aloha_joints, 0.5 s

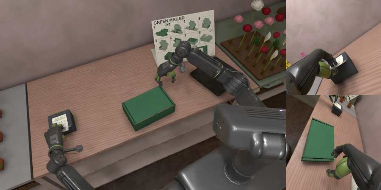R joints 71 27 -51 73 76 -88 -26, 574 -136 977, -8 -16 -98, 44 88 -18, 50, tips 15 14 124, 24 79 125, 6 79 125, -10 40 66, -22 39 60. L joints 22 33 15 76 67 -40 -43, 624 469 905, 63 -7 -77, -77 8 -64, 9, tips 15 -36 125, 24 -59 125, 6 -60 125, -10 -40 66, -21 -39 60. Torso joints 407. Base. Camera -9 271 1806, 55 -24 -80, -47 -88 -6
[0.377, 0.571, 0.259, 1.324, 1.175, -0.690, -0.742, 0.09, 0.015, -0.036, 0.125, 0.024, -0.059, 0.125, 0.006, -0.060, 0.125, -0.010, -0.040, 0.066, -0.021, -0.039, 0.060, 1.247, 0.467, -0.888, 1.276, 1.319, -1.543, -0.449, 0.52, 0.015, 0.014, 0.124, 0.024, 0.079, 0.125, 0.006, 0.079, 0.125, -0.010, 0.040, 0.066, -0.022, 0.039, 0.060, 0.407, 0.000, 0.000, 0.000]

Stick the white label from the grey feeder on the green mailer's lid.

[0.378, 0.571, 0.259, 1.322, 1.175, -0.690, -0.744, 0.00, 0.015, -0.042, 0.123, 0.023, -0.054, 0.125, 0.006, -0.056, 0.124, -0.010, -0.040, 0.066, -0.021, -0.039, 0.060, 1.248, 0.465, -0.888, 1.272, 1.319, -1.543, -0.451, 0.52, 0.015, 0.014, 0.125, 0.024, 0.080, 0.125, 0.007, 0.079, 0.125, -0.010, 0.040, 0.066, -0.021, 0.039, 0.059, 0.407, 0.000, 0.000, 0.000]
